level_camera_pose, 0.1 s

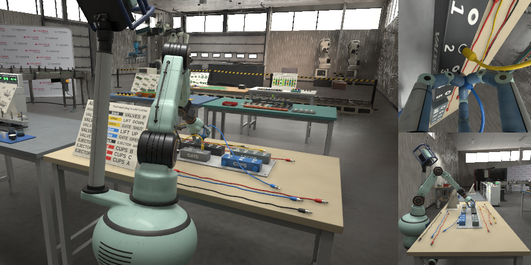R 33 424 1501, 43 75 50, 47 -66 58, 9, tips 0 -9 130, 13 5 133, -14 5 133. Base. Camera 510, 1 25 97, 100 -3 0
R508606625543575550547434558009t500500500i500500500m500500500 B500500500

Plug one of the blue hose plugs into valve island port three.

R508606625543575550547434558000t500501500i490497494m510497494
